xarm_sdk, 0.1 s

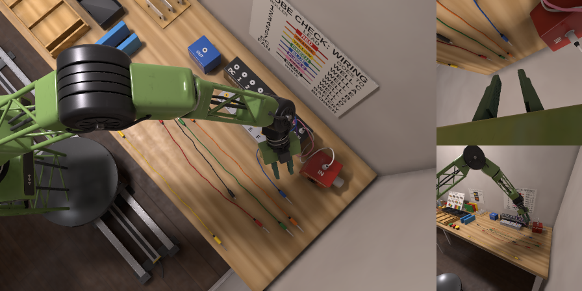R 1010 -168 166, 14 -65 -75, 98 20 0, 34. Camera 826 -223 1188, -1 17 -99, 99 -14 -3
arm.set_servo_cartesian([1009.8, -168.1, 165.8, 179.8, 41.6, 101.6])
arm.set_gripper_position(277)

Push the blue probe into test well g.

arm.set_servo_cartesian([1010.8, -185.2, 147.0, 179.7, 47.6, 111.1])
